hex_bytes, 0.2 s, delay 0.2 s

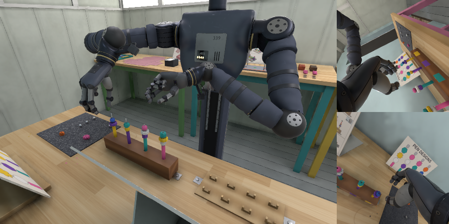R -222 244 525, 0 100 0, -56 0 -83, 41, tips 15 19 124, 24 74 125, 6 75 125, -10 40 64, -22 40 59. L -51 239 561, -54 26 -80, 83 0 -56, 28, tips 15 -25 124, 24 -69 126, 6 -68 125, -10 -40 66, -21 -39 60. Base. Camera 407, -1 46 89, 100 3 0

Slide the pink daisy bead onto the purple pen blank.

65882F99D80080080093F800800800800800800800800800800800800800800800800800800800800800B4F800800800800800800800800800800800800800800800800800800
